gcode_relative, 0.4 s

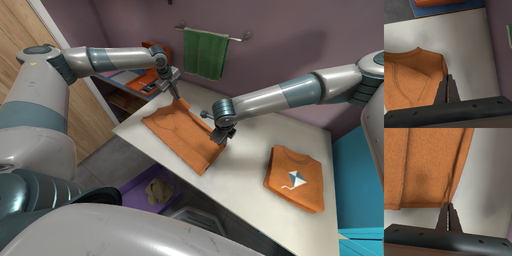R 515 -14 44, 28 -13 -95, 87 -39 31, 4. L 690 300 105, 28 -12 -95, 87 -39 30, 4. Base. Head 18 50. Camera 129 26 571, 61 20 -77, 31 -95 0

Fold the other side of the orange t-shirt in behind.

T1 G91 G1 X-13.4 Y6.4 Z1.7 A-2.2 B-4.6 C0.1 S3.3
T2 G91 G1 X-37.6 Y17.1 Z-3.3 A-2.1 B-4.3 C-0.1 S3.6
